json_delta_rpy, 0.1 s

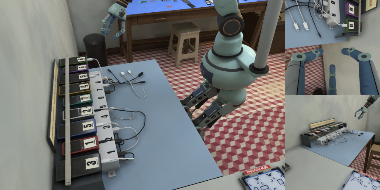R 570 -122 179, 52 24 -82, 78 -53 33, 56, tips 0 -36 147, 31 18 147, -31 18 147. Base. Camera 659 923 672, -18 -73 -66, -97 25 0

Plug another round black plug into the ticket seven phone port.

{"arm": {"position": {"x": -0.5, "y": 5.2, "z": -3.2}, "rotation": {"roll": -3.8, "pitch": 0.0, "yaw": 7.1}}}
